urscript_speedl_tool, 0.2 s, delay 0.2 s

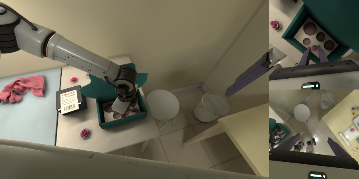R 305 251 134, 7 99 12, 84 0 -54, 128. L -43 530 236, -7 100 3, 42 0 91, 32. Base. Head 7 55. Camera 570, 0 82 57, 100 0 0

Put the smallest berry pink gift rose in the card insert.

speedl(in_tool([0.000, 0.000, 0.000, 0.00, 0.00, 0.00]), a=5) # right
rq_move(0) # right
speedl(in_tool([0.002, -0.001, -0.030, 0.00, 0.00, -0.04]), a=5) # left
rq_move(221) # left
set_base([0.000, 0.000, 0.00])
set_head([0.00, 0.00])
